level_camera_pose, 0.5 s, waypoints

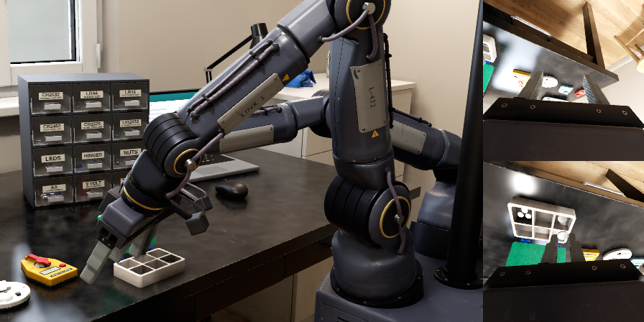R -170 448 1086, -32 94 13, -38 0 -93, 19. L -190 386 869, -47 87 16, -30 1 -95, 70. Camera 516, 1 25 97, 100 -4 0
R457612521468594513462500407019 L452596467453587516470501405070

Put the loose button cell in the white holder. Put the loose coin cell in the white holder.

R457612521468594513463500407013 L451595463452587513474500403070
